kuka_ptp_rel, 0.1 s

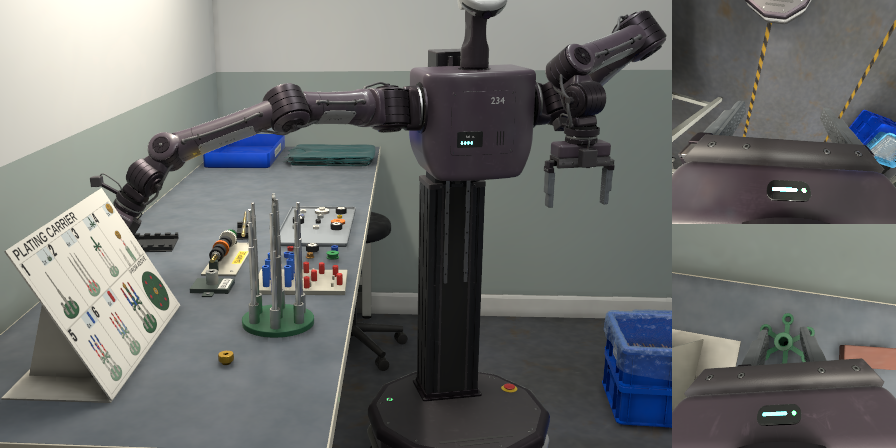R joints 107 59 117 44 31 18 55, 228 -934 88, 0 -56 -83, -100 -1 0, 45. L joints 129 17 -118 90 -75 37 158, 506 76 231, 0 0 -100, 0 100 0, 110. Torso joints 650. Base. Camera 2030 -665 659, -95 15 -28, 16 99 -1

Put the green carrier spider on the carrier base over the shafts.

R: PTP_REL {A1 -0.58, A2 0.15, A3 0.66, A4 -0.28, A5 -0.25, A6 0.00, A7 0.01}
